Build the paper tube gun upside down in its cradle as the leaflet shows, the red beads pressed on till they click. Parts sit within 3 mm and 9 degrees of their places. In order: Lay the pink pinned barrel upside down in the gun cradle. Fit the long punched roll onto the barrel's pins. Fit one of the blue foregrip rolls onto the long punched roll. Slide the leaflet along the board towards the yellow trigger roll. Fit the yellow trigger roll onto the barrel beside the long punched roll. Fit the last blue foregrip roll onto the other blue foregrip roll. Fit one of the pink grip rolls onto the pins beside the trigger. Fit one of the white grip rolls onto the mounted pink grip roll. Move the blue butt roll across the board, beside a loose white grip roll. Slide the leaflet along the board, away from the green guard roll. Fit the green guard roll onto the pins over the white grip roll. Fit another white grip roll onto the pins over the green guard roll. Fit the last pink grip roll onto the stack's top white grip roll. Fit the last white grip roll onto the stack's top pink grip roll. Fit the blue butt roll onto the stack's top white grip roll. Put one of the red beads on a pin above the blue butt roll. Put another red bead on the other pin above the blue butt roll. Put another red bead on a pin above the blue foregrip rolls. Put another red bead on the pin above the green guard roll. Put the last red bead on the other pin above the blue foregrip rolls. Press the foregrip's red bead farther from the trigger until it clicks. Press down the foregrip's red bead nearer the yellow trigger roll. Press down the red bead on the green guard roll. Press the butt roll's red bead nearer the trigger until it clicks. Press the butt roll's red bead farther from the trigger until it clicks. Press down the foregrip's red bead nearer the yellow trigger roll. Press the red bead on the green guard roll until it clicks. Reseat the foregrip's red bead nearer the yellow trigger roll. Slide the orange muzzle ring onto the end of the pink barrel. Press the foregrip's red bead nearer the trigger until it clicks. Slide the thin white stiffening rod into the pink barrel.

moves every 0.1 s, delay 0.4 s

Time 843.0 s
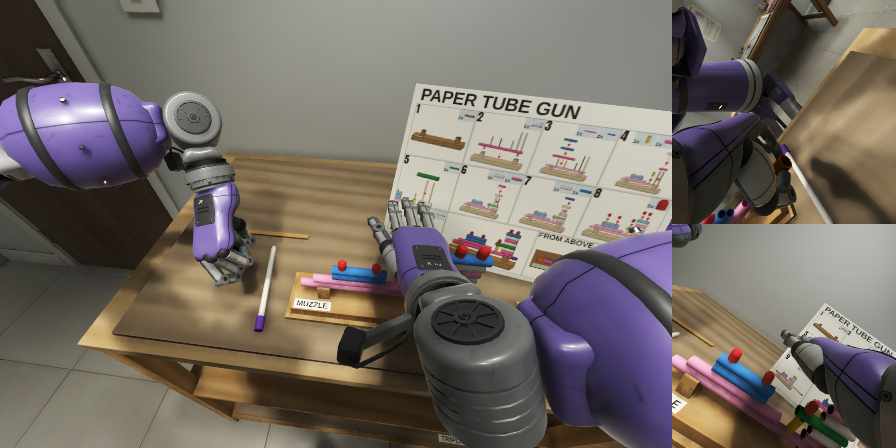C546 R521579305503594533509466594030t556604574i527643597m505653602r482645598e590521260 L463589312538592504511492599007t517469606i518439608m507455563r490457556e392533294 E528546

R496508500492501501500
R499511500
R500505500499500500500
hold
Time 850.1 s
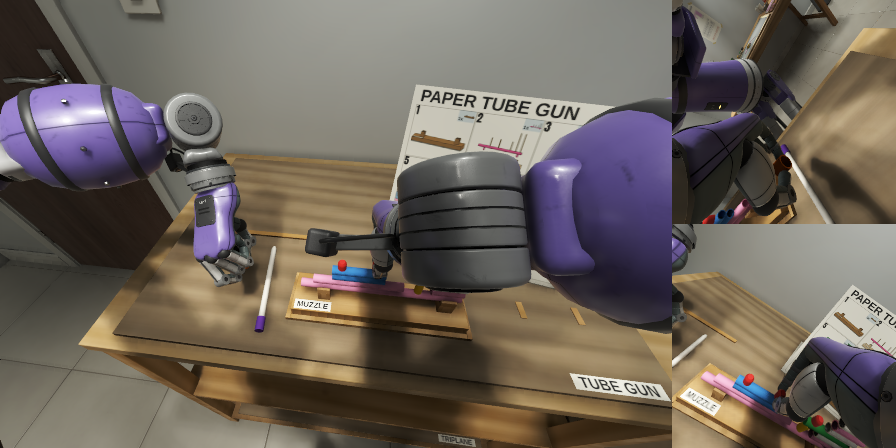C546 R514576304495600502512499599002t515534624i516557625m506545563r490543556e587514261 L463590312538592504511492599007t517469607i518439608m507455563r490457556e392534294 E528546

hold
hold
R500501500t503512496i502488496
R500502499t503514496i502487496
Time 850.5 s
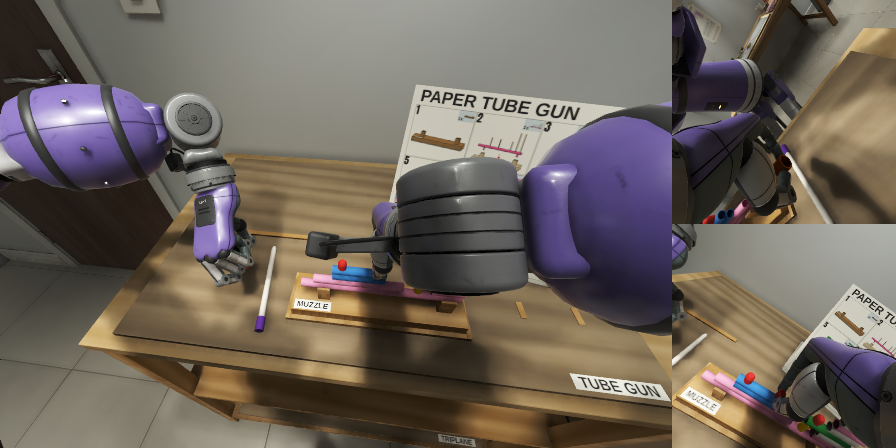C546 R514576304495600502512498599002t515534624i516557625m506545563r490543556e587515261 L463590312538592504511492599007t517469607i518439608m507455563r490457556e392534294 E528546

R500503499i502487495
R500503500
R500504500
R500505500
hold
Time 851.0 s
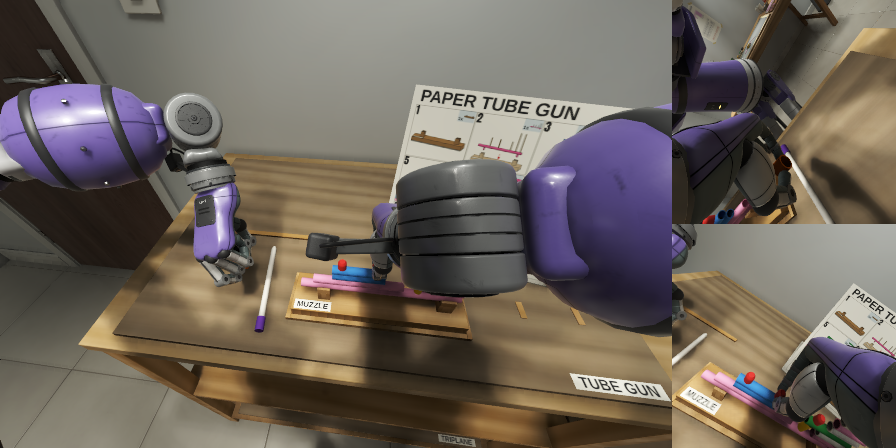C546 R514577304495600502512498599001t515534624i516556625m506545563r490543556e587515261 L463590312538592504511492599007t517469607i518439608m507455563r490457556e392534294 E528546

hold
hold
R500501500t501507498i501494498
Rt499500500i500499500
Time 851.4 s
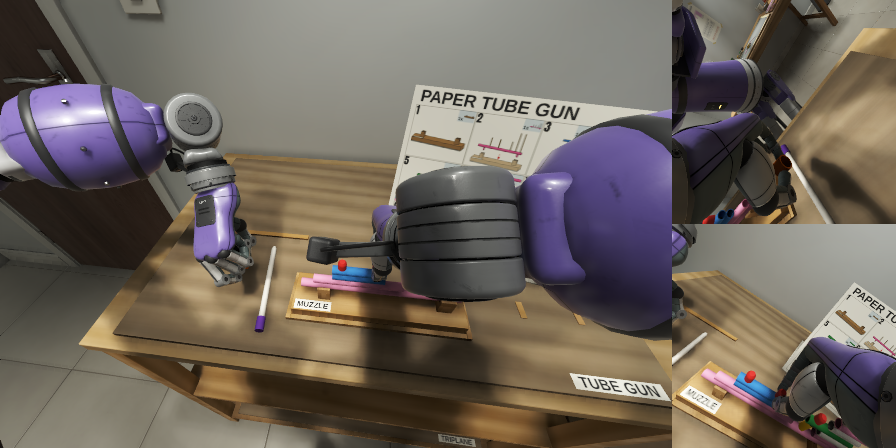C546 R514578304495600502512498599001t516534624i516556625m506545563r490543556e587516262 L463590312538592504511492599007t517469607i518439608m507455563r490457556e392534294 E528546

R500500500t500499500i500501500
Rt500499500i500501500
Rt501498500i500502500
Rt500498500i499503500
Rt500494500i499508500m500499504r500498504
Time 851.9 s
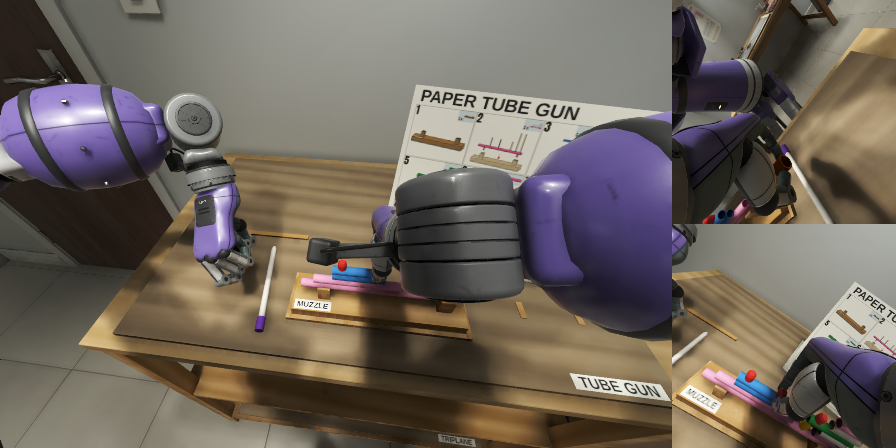C546 R514578304495600502512498599003t515533624i516557626m506545563r490543556e587516262 L463590312538592504511492599007t517469607i518439608m507455563r490457556e392534294 E528546

R500499500t499496500r500499505
R500492500t500497500m500499507r500499505
R499483501501500500500i500502500r500499506
R498480502507498498500m500501504r500499505e498487498
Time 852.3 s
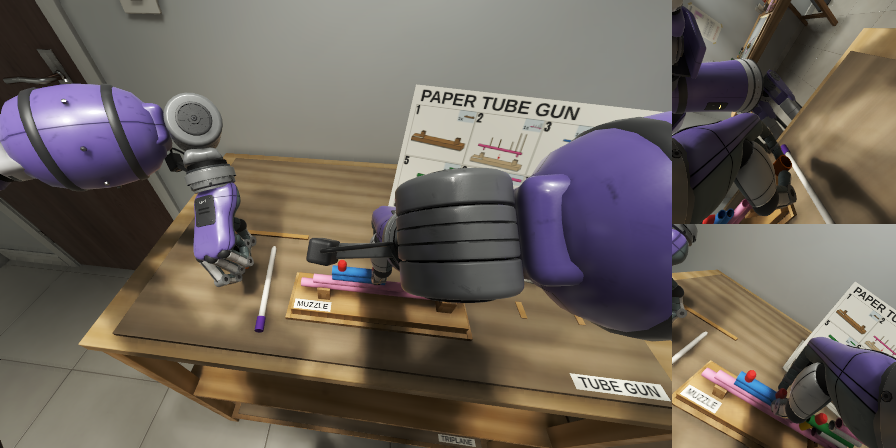C546 R514578304495600502512498599007t516531624i516560625m506545563r490543556e587516262 L463590312538592504511492599007t517469607i518439608m507455563r490457556e392534294 E528546

R497481504514497497500m500500502e495486499
R496487506520496496500m500500502r500500502
R495491507522496495500m500500502
R495495507521496496500m500500502
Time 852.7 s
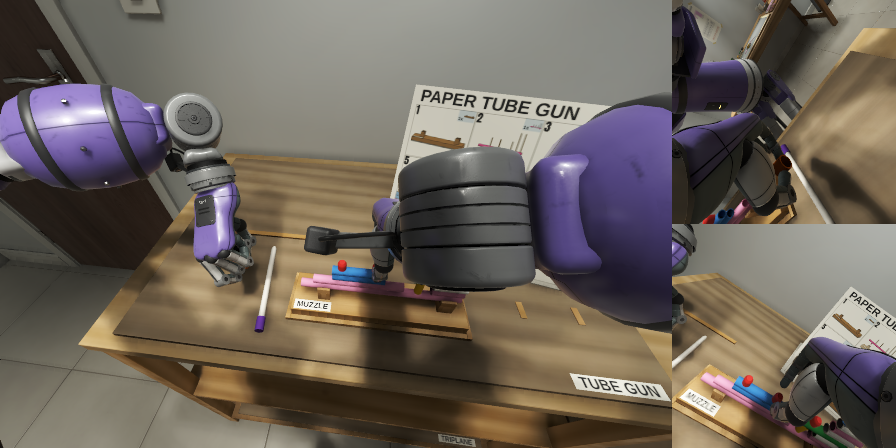C546 R514573304495600504512497599013t515527624i515567625m507543570r490541563e587514261 L463590312538592504511492599007t517469607i518439608m507455563r490457556e392534294 E528546

R495497506519497497500
R496498504515497498500
R497498503512498499500e496502504
R499499502507499499500
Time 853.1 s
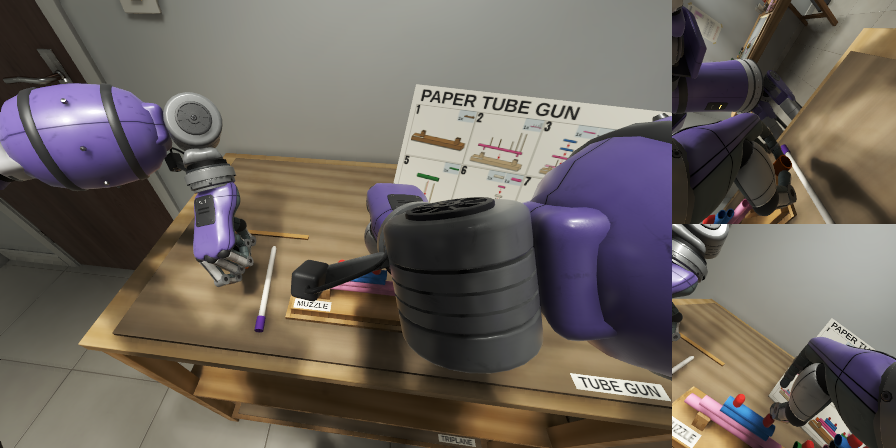C546 R512568308500595531505469595013t515527624i515567625m507544573r490541566e585511262 L463589312538592504511492599007t517469607i518439608m507455563r490457556e392533294 E528546

hold
hold
hold
Ri500501500
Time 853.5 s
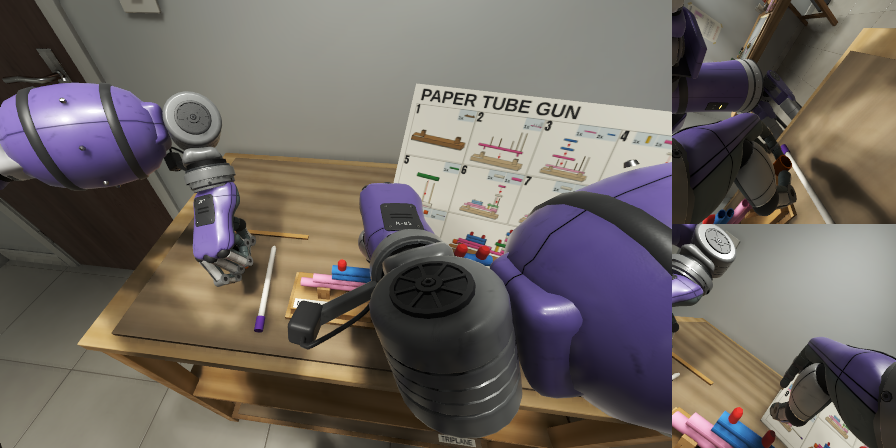C546 R511566310501587549501451587013t515527624i515567625m507543574r490541566e582512264 L463589312538592504511492599007t517469607i518439608m507455563r490457556e392533294 E528546

Rt500493501i499510500m499501505r500500501
Rt499472501i500529498m498512524r499499513
Rt498454494i502546491m497546540r497523541
Rt499450483i503545485m497577528r496562545
Rt499465482i506531485m500572506r498587519
Rt500483488i504517489
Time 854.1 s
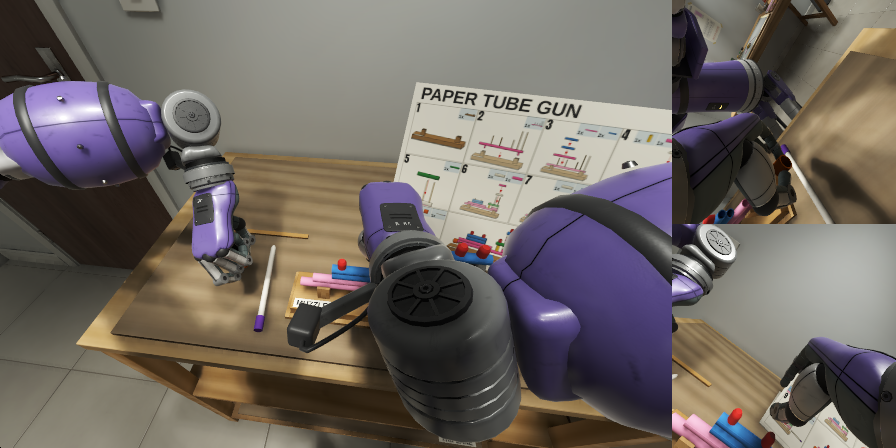C546 R511566310501587550501450587017t515525625i515570626m506543575r490541566e582512264 L463589312538592504511492599007t517469607i518439608m507455563r490457556e392533294 E528546

Rt502494494m501514494r501530489
Rt502498497r501509495
R500502500
R500510500
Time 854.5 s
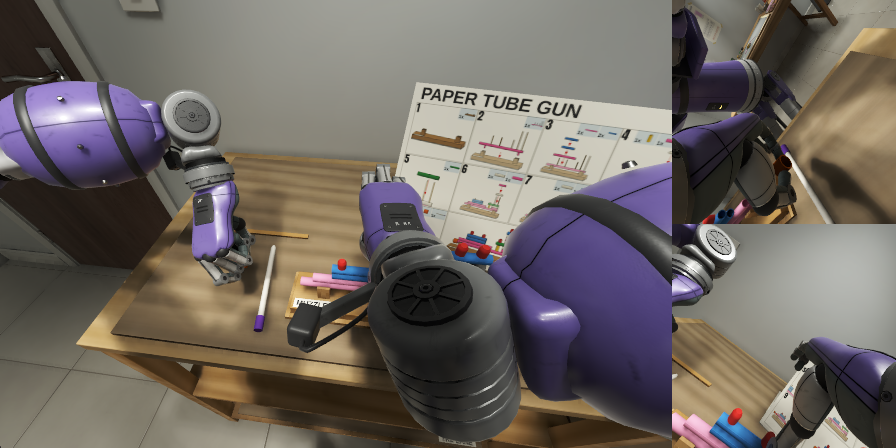C546 R511566310501587550501450587096t514470612i518623612m503616614r486600616e582512264 L463589312538592504511492599007t517469607i518439608m507455563r490457556e392533294 E528546

R500519500
R500527500
R500533500
R500533500
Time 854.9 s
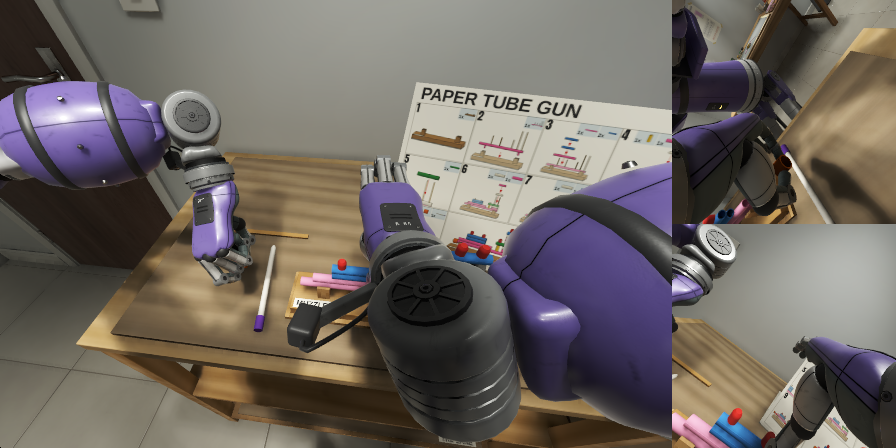C546 R511566310501587550501450587096t516464606i521630607m504630608r488631605e582512264 L463589312538592504511492599007t517469607i518439608m507455563r490457556e392533294 E528546

R500531500e502533501
R500525500e505535497
R500522499e506534495
R500517500e504525496
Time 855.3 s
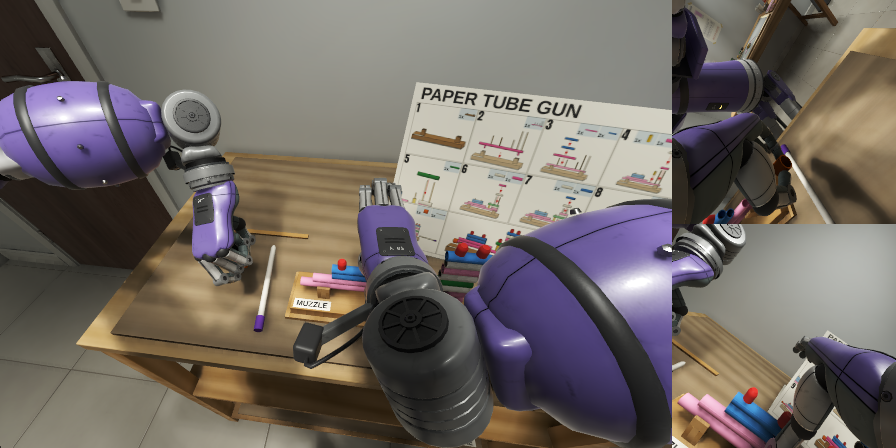C546 R511576310501587550501450587096t516464606i521630607m504630608r488631605e581520266 L463589312538592504511492599007t517469607i518439608m507455563r490457556e392533294 E528546

R500513500e503520496
R500510500e503516496
R500507500e503513496
R500504500e502508497
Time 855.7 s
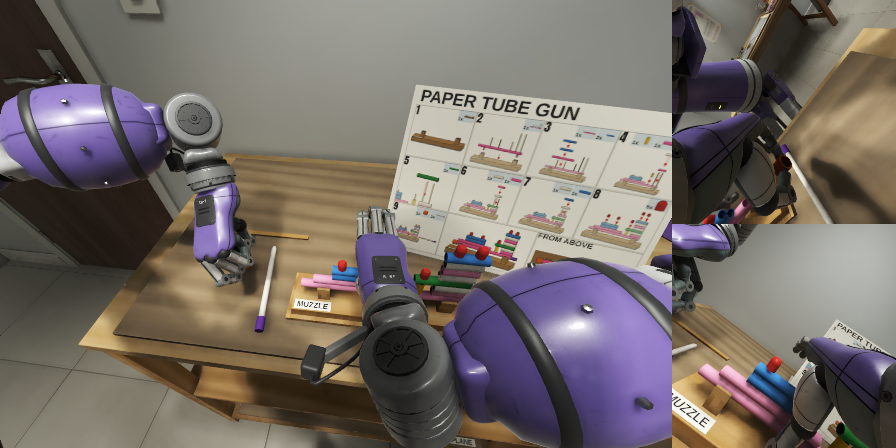C546 R511588310501587550501450587096t516464606i521630607m504630608r488631605e582535266 L463590312538592503511492599007t517469607i518439608m507455563r490457556e392534294 E528546

hold
hold
hold
R500503500
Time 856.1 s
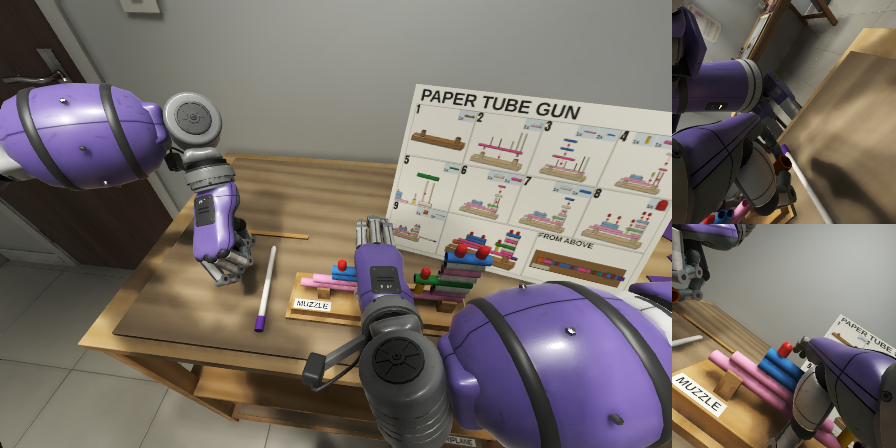C546 R511592310501587550501450587096t516464606i521630607m504630608r488631605e583542264 L463589312538592504511492599007t517469607i518439608m507455563r490457556e392533294 E528546

R500505500
R500507500
R500509500e502512496
R500511499e503517494
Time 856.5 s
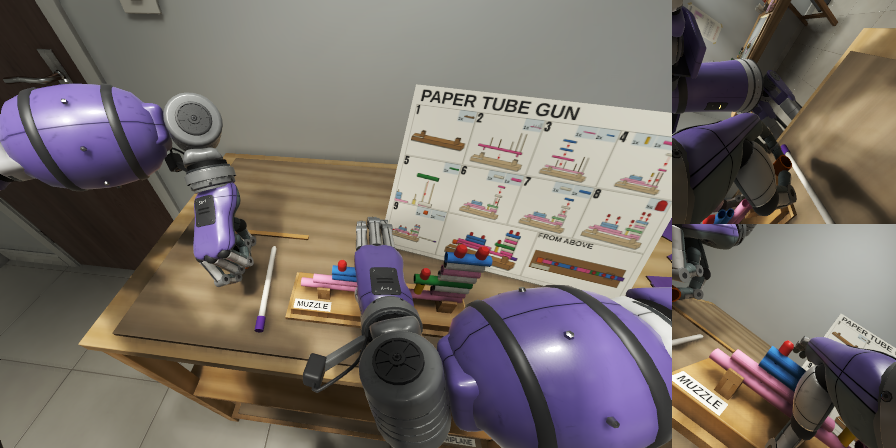C546 R511593310501587550501450587096t516464606i521630607m504630608r488631605e583543264 L463590312538592504511492599007t517469607i518439608m507455563r490457556e392534294 E528546

R500513499e502516495
Re501511497
hold
hold
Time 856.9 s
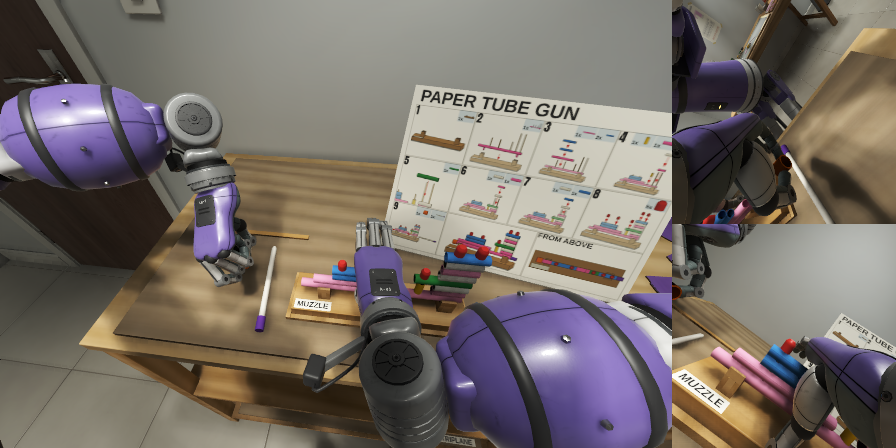C546 R511594311501587550501450587096t516464606i521630607m504630608r488631605e584545264 L463590312538592504511492599007t517469607i518439608m507455563r490457556e392534294 E528546

R500498500 L510503498
R500483500500498500500 L520506495
R502468502501491501500e516474493 L528508493
R503460500501483501500e528460484 L531508492500499501500
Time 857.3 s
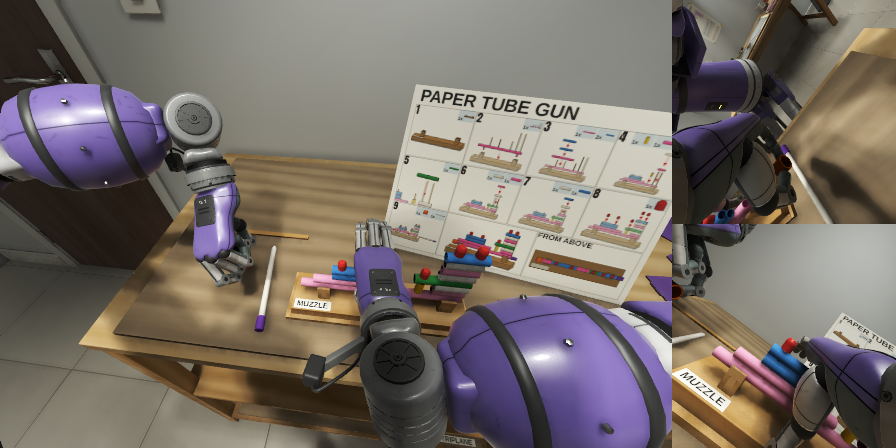C546 R511594310501587550501450587096t516464606i521630607m504630608r488631605e584547263 L463589312538592504511492599007t517469607i518439608m507455563r490457556e392534294 E528546

R504463500501476501500e534457473 L530507492
R504470500501472500500 L526507493
R504476500500472500500 L521506495e513506511
R503479500500473501500 L517505497e510503509
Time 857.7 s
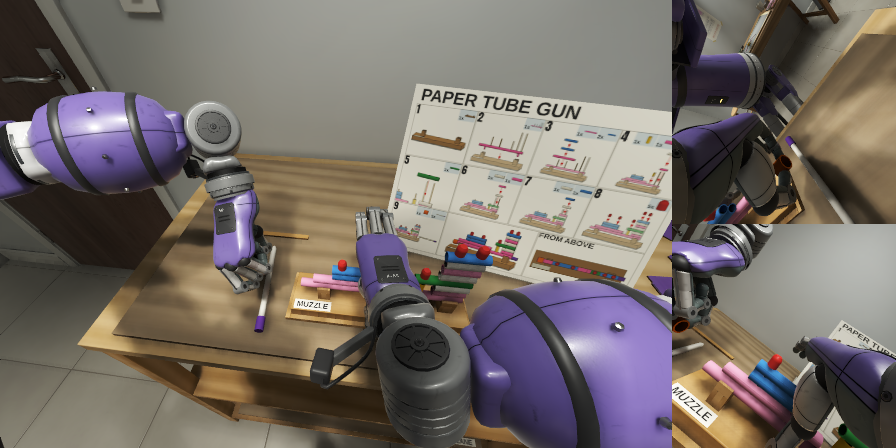C546 R511585310497587549494451587096t516464606i521630607m504630608r488631605e587542261 L472592310538592503511492599007t517469607i518439608m507455563r490457556e396536298 E528546

R503483501500476502500 L510502499
R503486500500480501500
R503489500500484501500
R501491500500487501500
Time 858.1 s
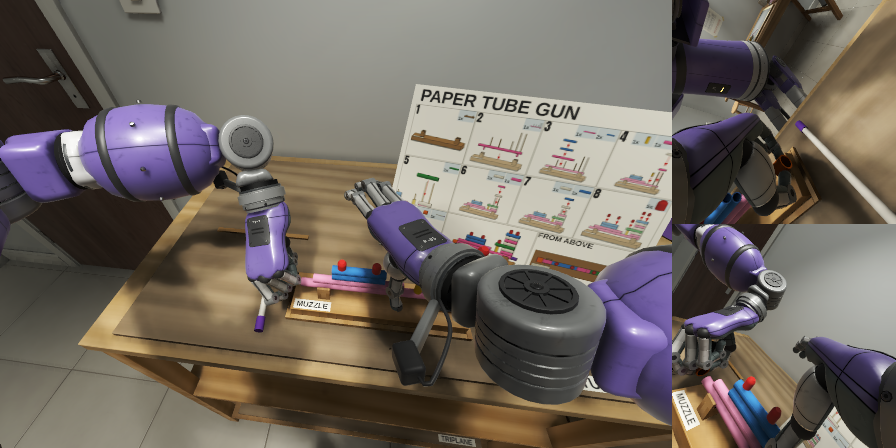C546 R512574310480587545462451578096t516464606i521630607m504630608r488631605e600526249 L482595308537593504510492599007t517469607i518439608m507455563r490457556e402540304 E528546

R501495501
R500498501500497500500
R500500500
hold
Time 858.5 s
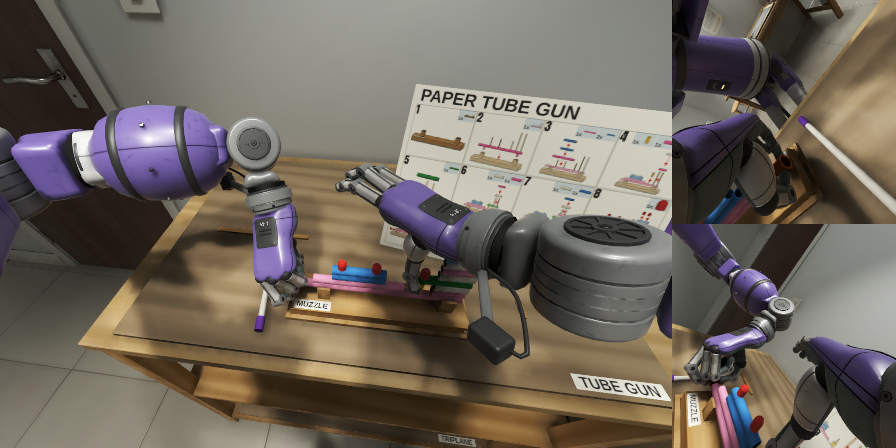C546 R513568310467587538443450565096t516464606i521630607m504630608r488631605e605517242 L483595307537593504511492599007t517469607i518439608m507455563r490457556e404541305 E528546

hold
hold
hold
L502499499
L503499499
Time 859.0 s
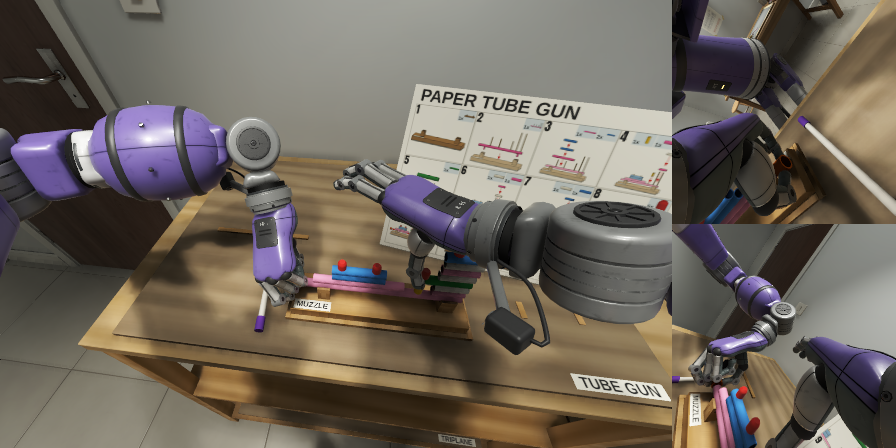C546 R513567310465587536440450563096t516464606i521630607m504630608r488631605e605515241 L483595307537593504510492599007t517469607i518439608m507455563r490457556e404541305 E528546

L504500499
L503500499
L503500499
L503500500
L503500500
L503500500
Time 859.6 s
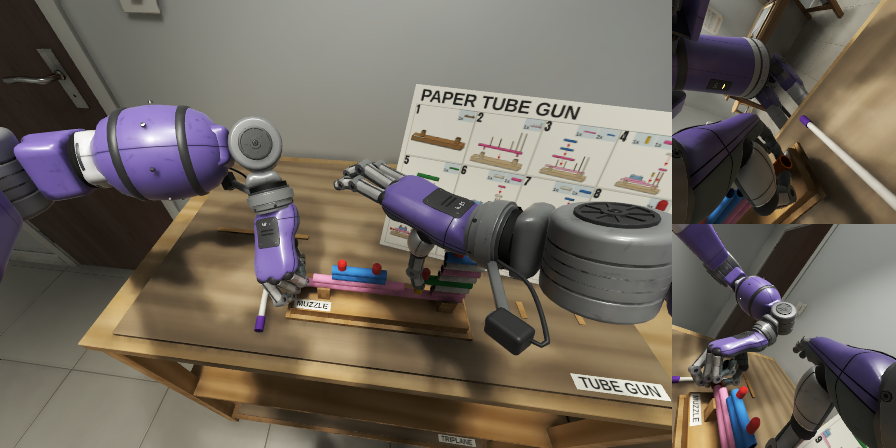C546 R513567310465587536440450563096t516464606i521630607m504630608r488631605e605515241 L484595307537593504510492599007t517469607i518439608m507455563r490457556e405541306 E528546

L503500500
L504500500
L504500499
L505500499
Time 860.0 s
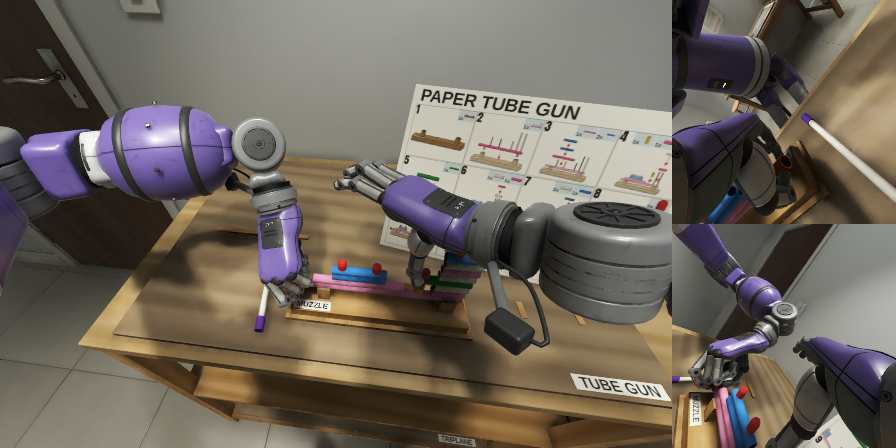C546 R513567310465587536440450563096t516464606i521630607m504630608r488631605e605515241 L485595307537593504510492599007t517469607i518439608m507455563r490457556e405541306 E528546

L505500499
L505500500
L505500500
L504500499
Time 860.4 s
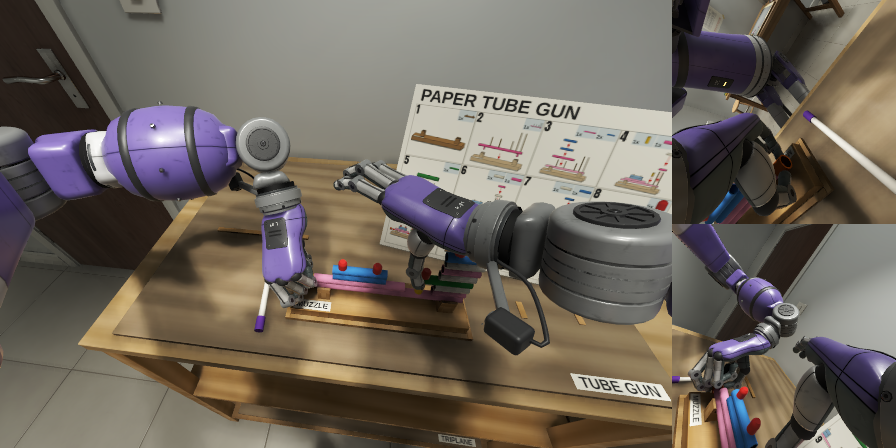C546 R513567310465587536440450563096t516464606i521630607m504630608r488631605e605515241 L487595307537593504510492599007t517469607i518439608m507455563r490457556e407542307 E528546

L503500499
L502500500
L501500500
hold
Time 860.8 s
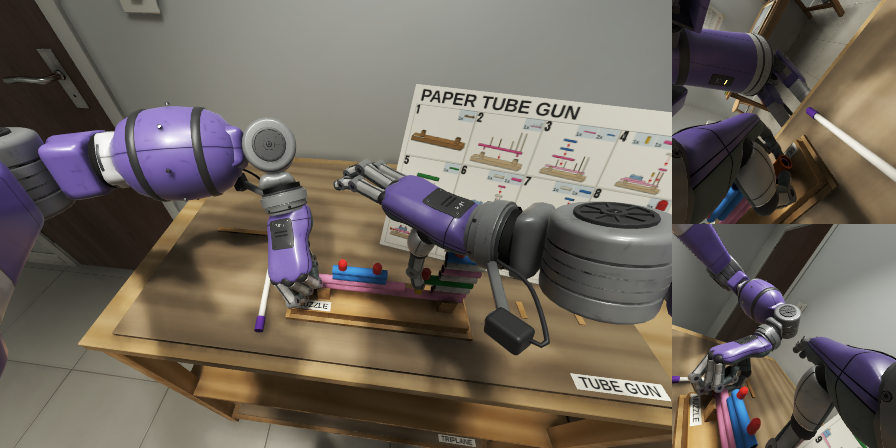C546 R513567310465587536440450563096t516464606i521630607m504630608r488631605e605515241 L489595307537593504511492599007t517469607i518439608m507455563r490457556e408543308 E528546

hold
Rt500501501i500499502m500499501
Rt500505505i499494506m500480507r499491505
Rt502512511i496485512m500445503r499454510
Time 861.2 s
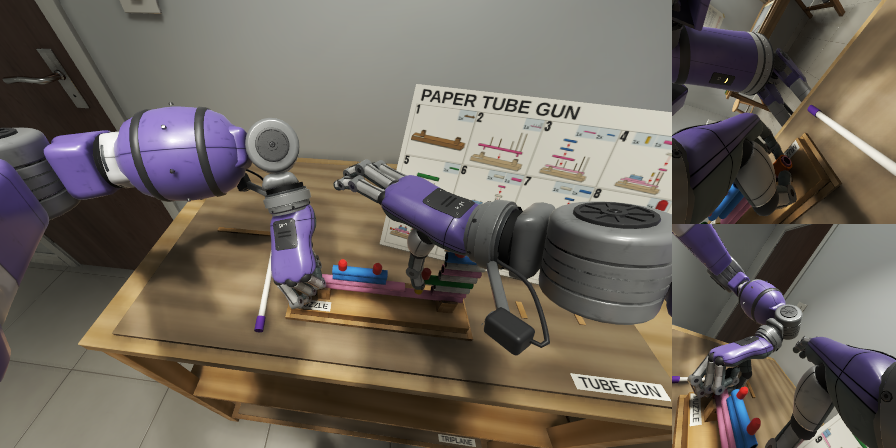C546 R513567310465587536440450563096t516464606i521630607m504630608r488631605e605515241 L490595306537593504510492599007t517469607i518439608m507455563r490457556e409543309 E528546

Rt502518514i495479514m501424477r501420488
Rt501518511i496482510m502441461r503428463
Rm502473469r503461457
Rt498506502m501493487
Rm500498494
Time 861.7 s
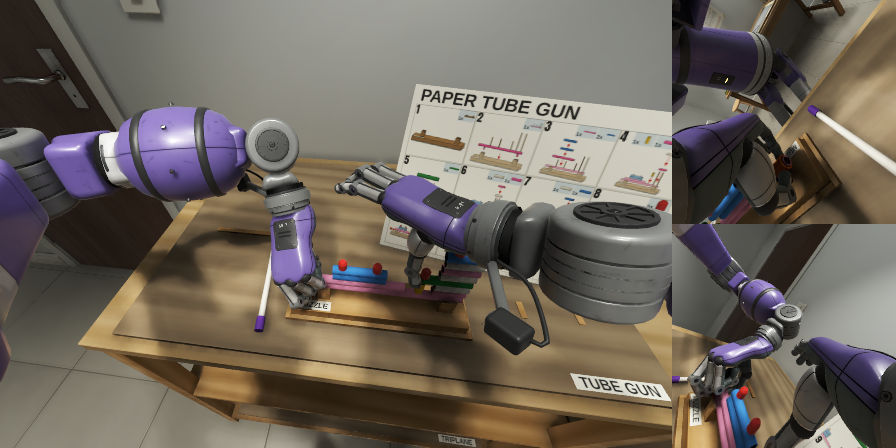C546 R513567310465587536440450563096t516469612i519624613m504603615r487613612e605515241 L490595306537593504510492599007t517469607i518439608m507455563r490457556e409543309 E528546

Rr500500495
hold
Rt500511502i500488502 Lt501498499i501504499
Rt500517502i500482502r500500499 Lt500501500i500501500
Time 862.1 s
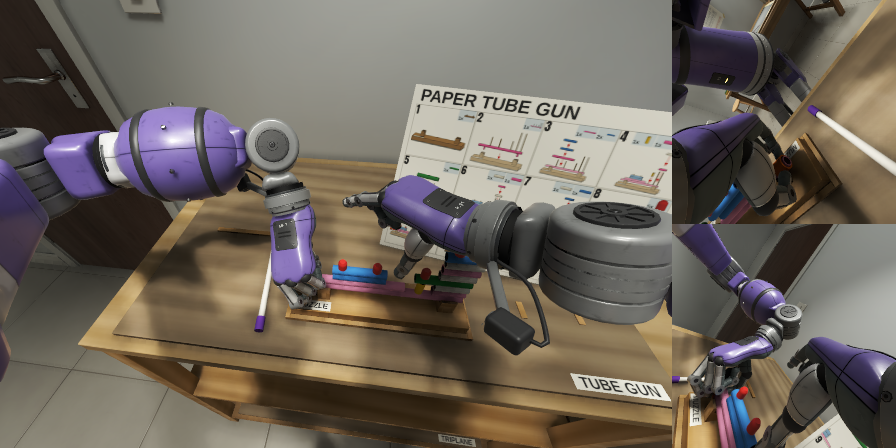C546 R513567310465587536440450563073t516487623i515606623m506545578r490540571e605515241 L490595306537593504510492599007t517469607i518439608m507455563r490457556e409543309 E528546

Rt500516501i500484501 Li500499500
Rt500511500i500488500 Lt500502499i500499499
Rt499511500i500488500 Lt500502499i500498499
Rt500513500i500488500 Lt500503500i500498500
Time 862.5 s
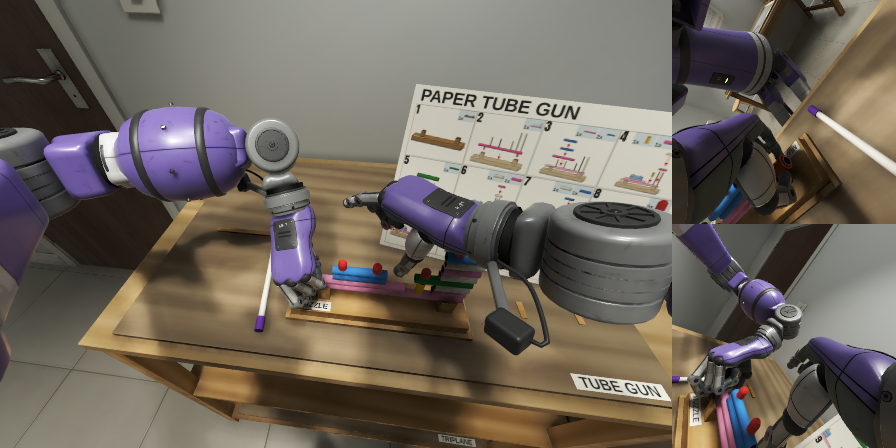C546 R513567310465587536440450563068t515490623i515602624m506544574r490540567e605515241 L490595306537593504510492599007t517469607i518439608m507455563r490457556e409543309 E528546

Rt500511500i500488500 Lt499507500i499491499m500501504r500501504
Rt500509500i500495500 Lt499505500i499493499m500501506r500502506
Rt500509500i500495500 Lm500500506r500502507
Rt500500499 Li500499500m500500506r500501505
